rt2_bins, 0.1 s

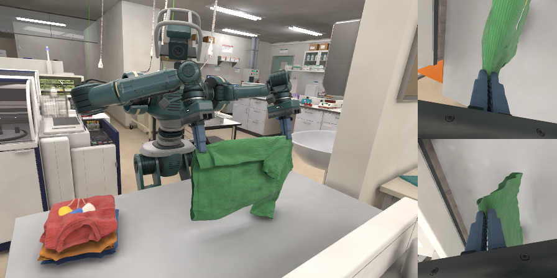R 540 -175 1091, 36 2 -93, -93 0 -36, 4. L 542 189 1091, 35 0 -94, -94 0 -35, 3. Base. Camera 1055 -506 1292, -79 55 -27, 55 83 6

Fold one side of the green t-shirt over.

0 121 128 123 128 130 130 240 121 128 123 128 128 128 254 128 128 128
